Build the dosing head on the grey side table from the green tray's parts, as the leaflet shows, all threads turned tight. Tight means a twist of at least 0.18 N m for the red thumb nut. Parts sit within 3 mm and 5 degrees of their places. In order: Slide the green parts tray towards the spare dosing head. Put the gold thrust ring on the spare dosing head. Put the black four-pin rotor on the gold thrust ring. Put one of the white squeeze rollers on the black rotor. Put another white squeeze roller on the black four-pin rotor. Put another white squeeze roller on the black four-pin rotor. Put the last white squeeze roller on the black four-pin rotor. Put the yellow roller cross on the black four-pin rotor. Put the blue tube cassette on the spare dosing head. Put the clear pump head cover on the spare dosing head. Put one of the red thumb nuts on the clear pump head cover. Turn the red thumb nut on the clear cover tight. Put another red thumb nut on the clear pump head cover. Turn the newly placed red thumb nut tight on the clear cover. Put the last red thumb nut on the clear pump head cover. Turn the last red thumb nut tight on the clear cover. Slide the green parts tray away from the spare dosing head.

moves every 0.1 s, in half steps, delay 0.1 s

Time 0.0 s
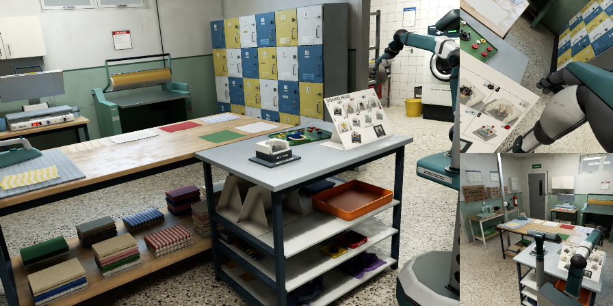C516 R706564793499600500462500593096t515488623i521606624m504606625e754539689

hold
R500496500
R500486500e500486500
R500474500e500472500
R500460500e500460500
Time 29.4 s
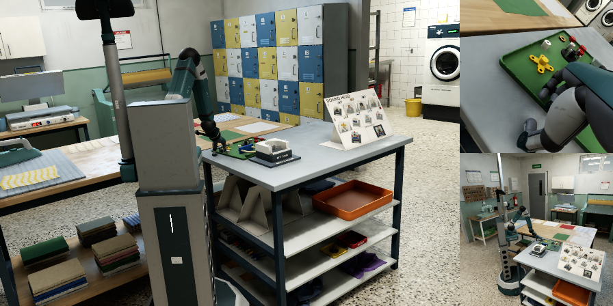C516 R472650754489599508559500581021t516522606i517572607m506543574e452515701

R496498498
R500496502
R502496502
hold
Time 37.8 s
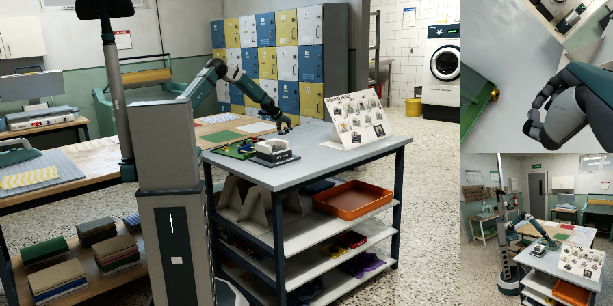C516 R565630760506600505581492558000t518537606i519553608m507543574e482528695

R500520526496494502500t499487499
R500530538494492502500t499491500
R498536546494490502500
R496538548494488502500
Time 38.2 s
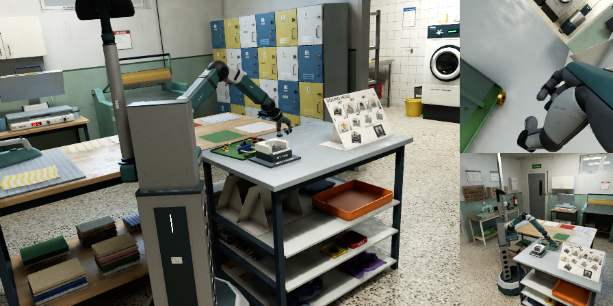C516 R565634764504600503579495561019t517523606i517572608m507544575e484532698

R496534544494490502500
R496526534496492502500
R496518526496494502500
R498510514
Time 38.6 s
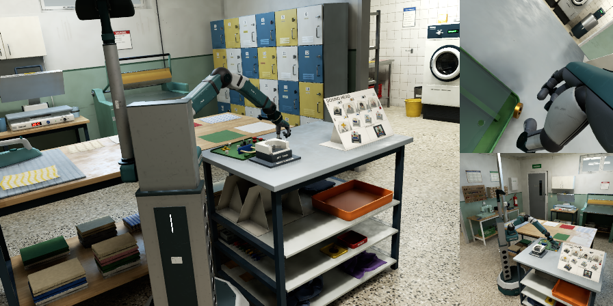C516 R564641773503600498575499567022t517521606i517572608m507544575e487540704

R498504504
hold
hold
R500512502
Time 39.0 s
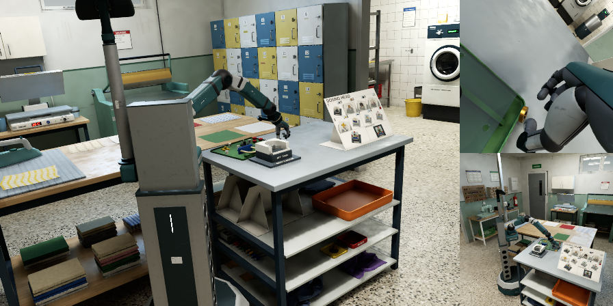C516 R564642774502600497574500568022t517521606i517572608m507544575e487542705

R500526502
R500530500
R500526500
R500520500
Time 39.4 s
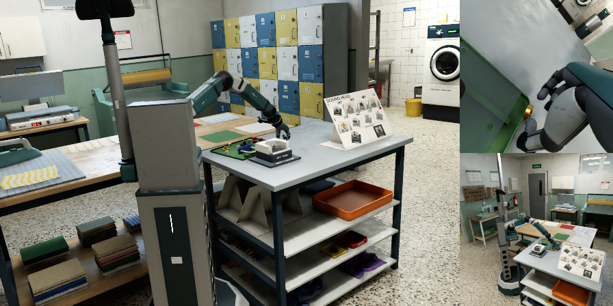C516 R564646775502600497574500568022t517521606i517572608m507544575e488544706

R500516500
hold
hold
Ri499500500
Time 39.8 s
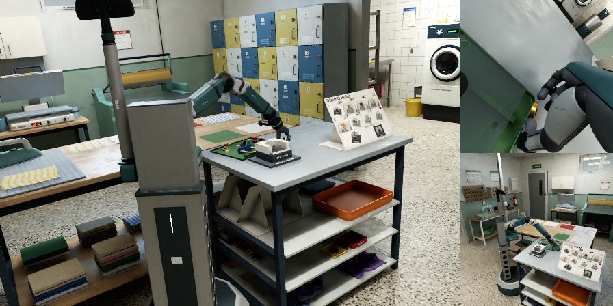C516 R564649775502600498574500568021t517521606i517572607m507544575e489546707

hold
hold
hold
Rt500503500i500497501
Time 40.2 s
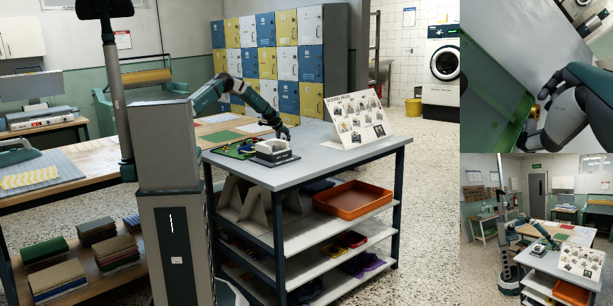C516 R564649775502600498574500568021t517521606i517572607m507544575e488546707

Rt500505500i500496501
Ri500496501
Ri501495500
Rt501502500i501495500
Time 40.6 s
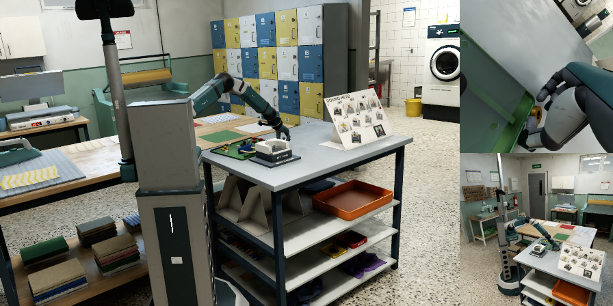C516 R564649775502600498574500568016t517525606i517568607m507544575e488546707

Rt501502500i501495500
Rt500502500i500496501
Rt500503500i500496501
Rt500503500i500496501
